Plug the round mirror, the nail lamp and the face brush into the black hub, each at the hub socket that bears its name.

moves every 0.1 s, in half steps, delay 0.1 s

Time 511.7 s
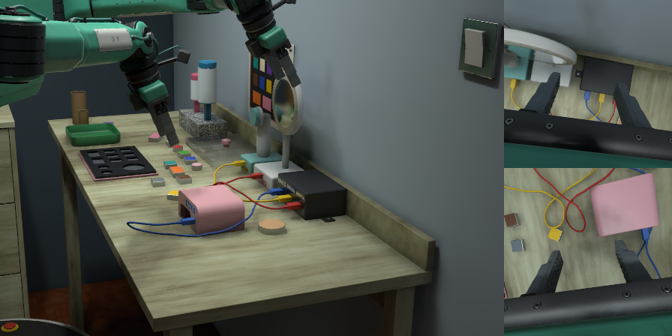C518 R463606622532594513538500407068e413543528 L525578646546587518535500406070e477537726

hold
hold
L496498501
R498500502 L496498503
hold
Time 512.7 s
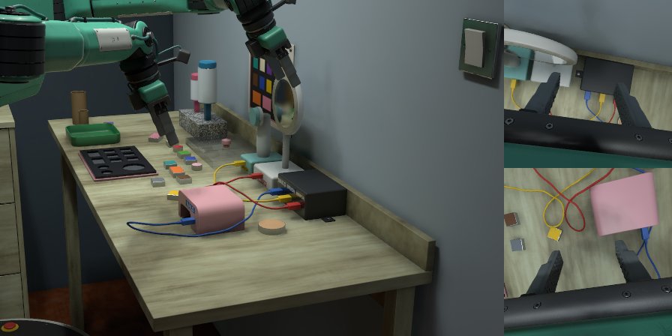C518 R463606621532594513538500407068e413543528 L525578646546587518535500406070e477537727

hold
hold
hold
hold
hold
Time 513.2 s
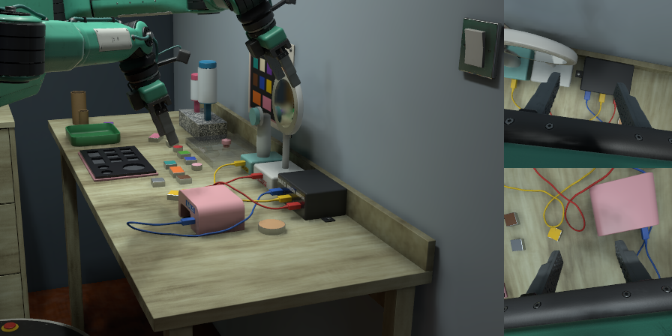C518 R463606621532594513538500407068e413543528 L525578646546587518535500406070e477537727

done
